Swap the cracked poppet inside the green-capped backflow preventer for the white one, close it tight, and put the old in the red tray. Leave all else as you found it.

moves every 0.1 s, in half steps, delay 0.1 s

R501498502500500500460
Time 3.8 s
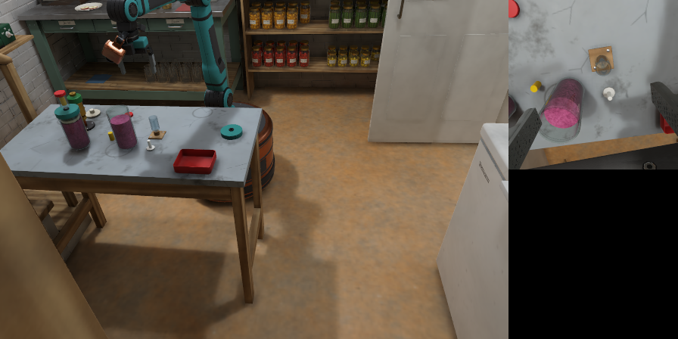C539 R381654594500600500600500491110

R486498505500516500460
R463498510500540500460
R435500516500572500461
R413500519500602500500
R402502522500622500500
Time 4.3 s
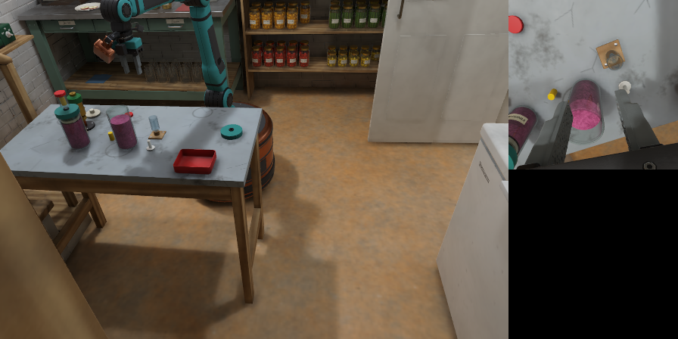C539 R373654595500600500593500463044

R398502521500630502500
R398502521501632502500
R398502521501632502500
R398504523502632500500
R398504523500632500500
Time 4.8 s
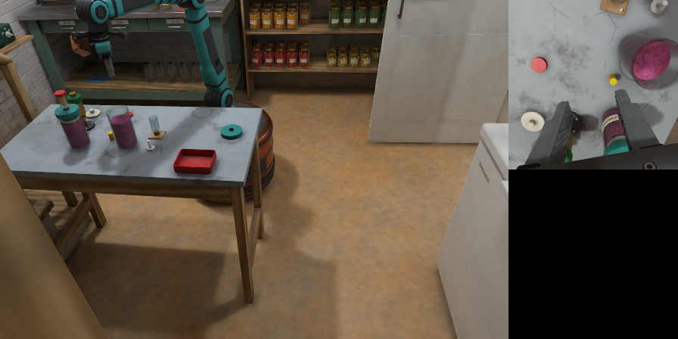C539 R350655600500600500519500402044

R398504521500632500500
R400504522501632502500
R400504522501632502500
R400506522502632500500
R400508522500632500500
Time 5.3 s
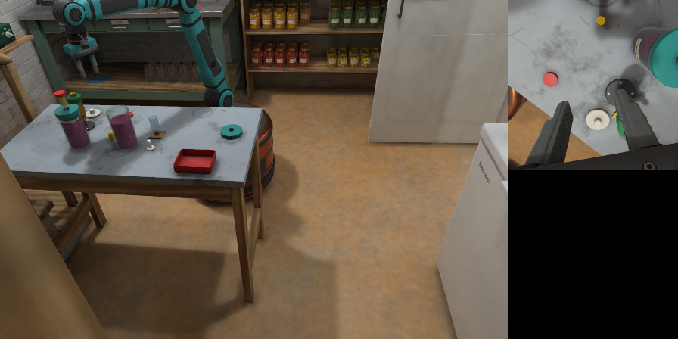C539 R327657604500600500426500433044

R398510521500632500500
R400512522502632500500
R400514522502632500500
R413520521502616500500
R430524517500590502500
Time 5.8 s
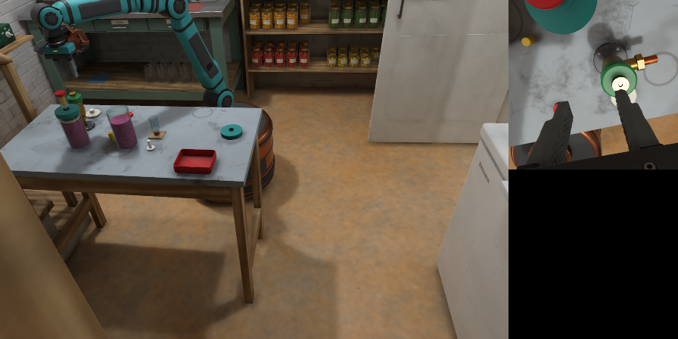C539 R305660608501600500404501527044

R458520511500556502500
R482508508500528502500
R497500503
hold
hold
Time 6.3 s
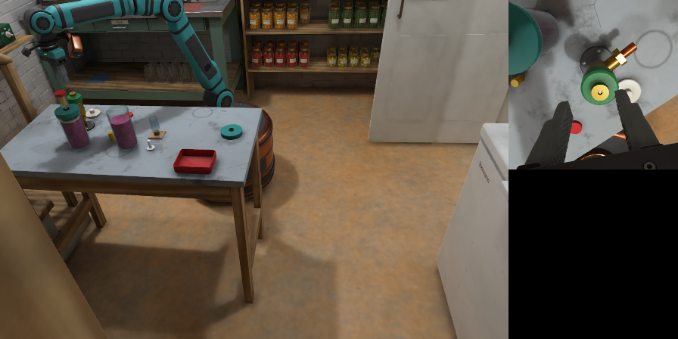C539 R297663610500600500418500558044

hold
hold
R503496503
R505494503
hold
hold
R501496502
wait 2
R507516516
R510538527500502500500
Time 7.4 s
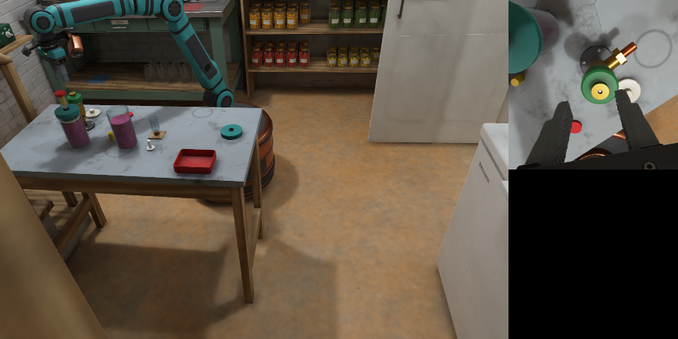C539 R297663610500600500418500558044

R513570532
R511588525
R507588516
R502566509
R503534505
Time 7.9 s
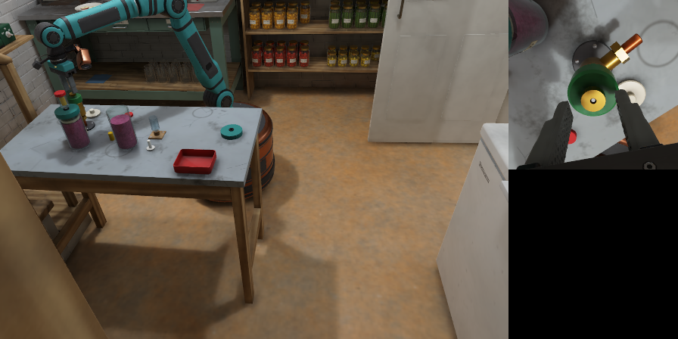C539 R299680615500600500419500558044

R501512502
hold
hold
R502496500500500500460
R502496500500500500460
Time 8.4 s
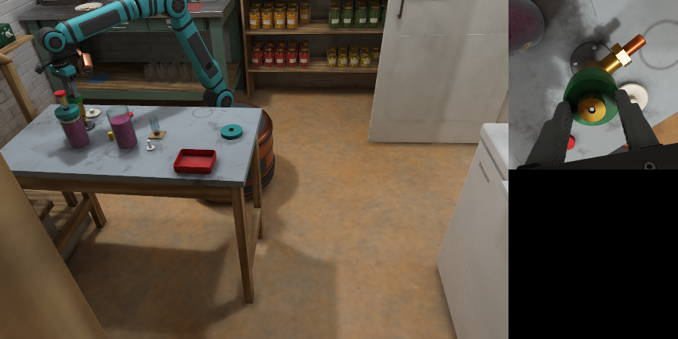C539 R299683615500600500419500558042

R504496501500500500469
R501496502
R501496502500496500500
R501496502500478500500
R501496502500452500500
R501496502500416500500
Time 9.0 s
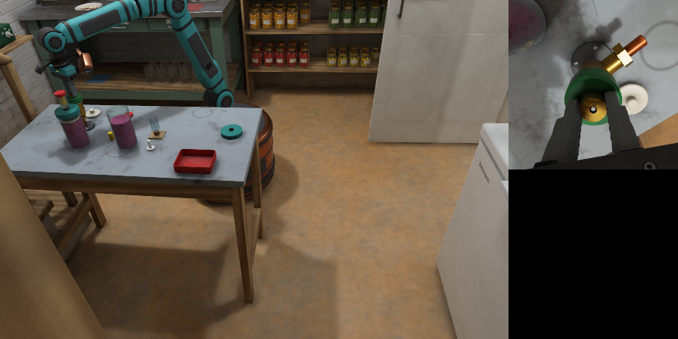C539 R299683615500600500417500555025

R501496502500390500500
R501496502500374500500
R501496502500370500500
R501496502500370500500
R501496502500370500500
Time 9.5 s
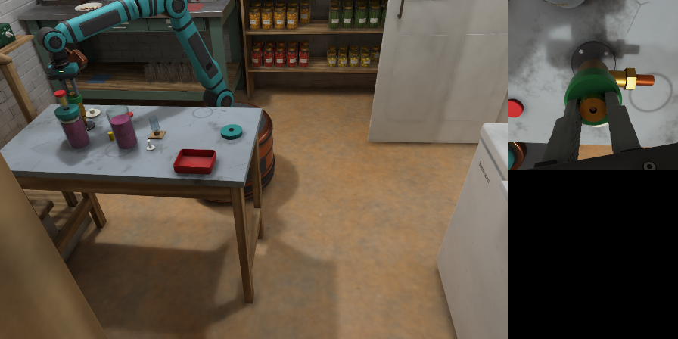C539 R299683615500600500402500478025

R501496502500368500500
R501496502500368500500
R501496502500368500500
R501496502500368500500
R501496502500368500500
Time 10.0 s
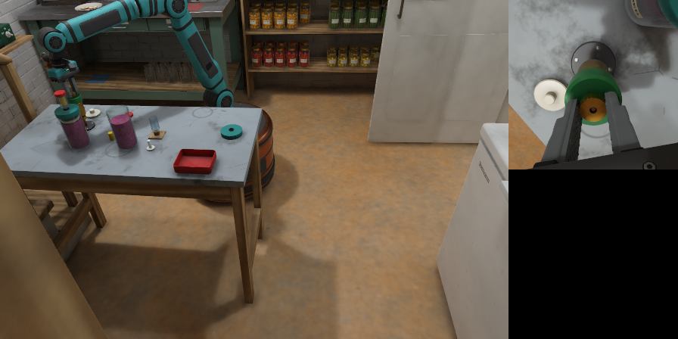C539 R299683615500600500466500406025

R501496502500368500500
R501496502500368500500
R501496502500370500500
R501496502500370500500
R501496502500372500500
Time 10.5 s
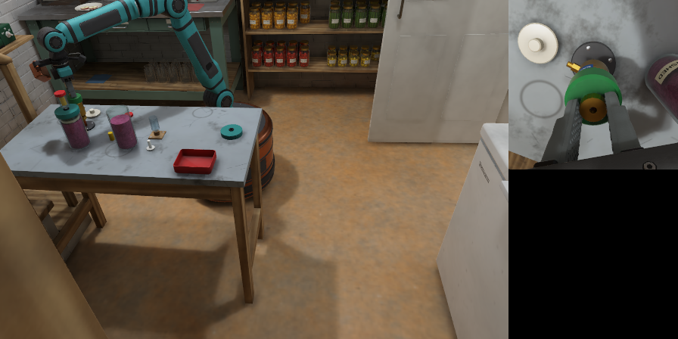C539 R299683615500600500562500422025

R501496502500390500500
R501496502500418500500
R501496502500472500500
R501496502500526500511
R501496502500576500500
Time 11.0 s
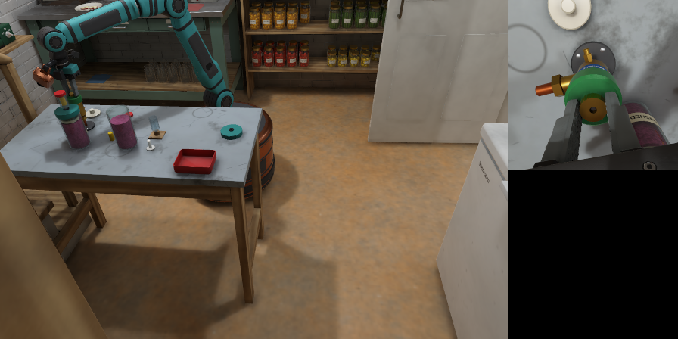C539 R299683615500600500599500483025

R501496502500608500500
R502498500500624500500
R502498500500630500500
R501498502500632500500
R501496502500632500500
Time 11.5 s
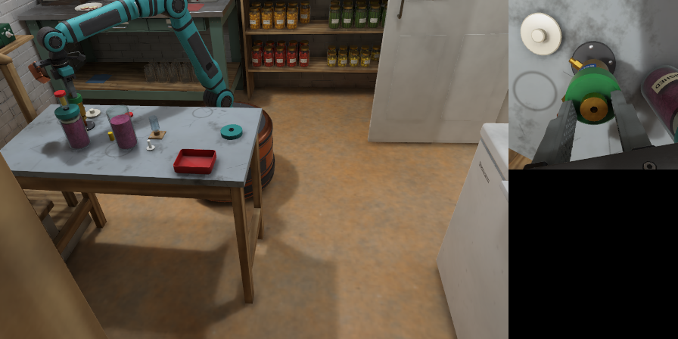C539 R299683615500600500559500419036

R501496502500632500500
R502496500502630500500
R504498501502630500500
R504498501500630500500
R503496503500632500500
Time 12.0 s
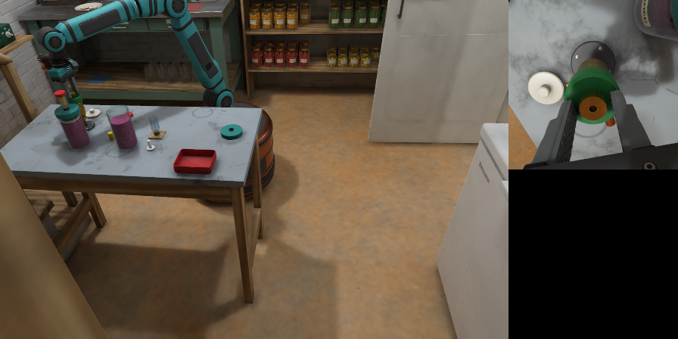C539 R299683615500600500463500407036

R501496502500632500500
R501496502500632500500
R502498500500632500500
R501496502500622500500
R501496502500602500500
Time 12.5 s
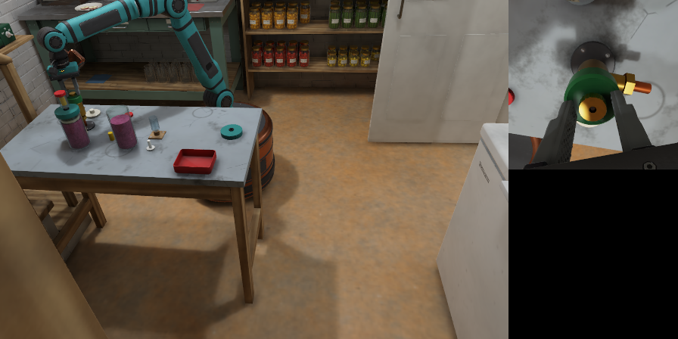C539 R299683615500600500402500483036

R501498502500566500483
R501498502500512500500
R502498500500458498500
R501496502500412498500
R501496502500384500500
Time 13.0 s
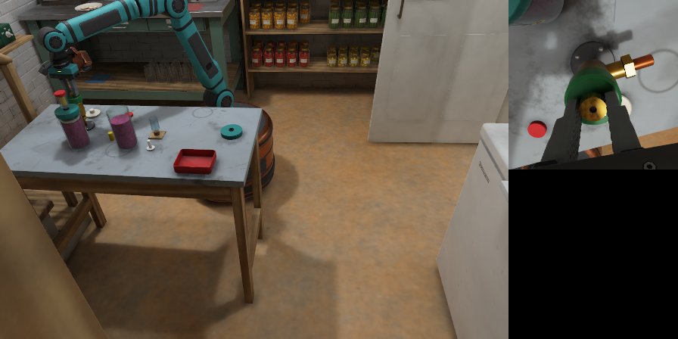C539 R299683615500600500402500519025

R501496502498372500500
R501496502498368500500
R501496502500370500500
R501496502500368502500
R501496502500368502500
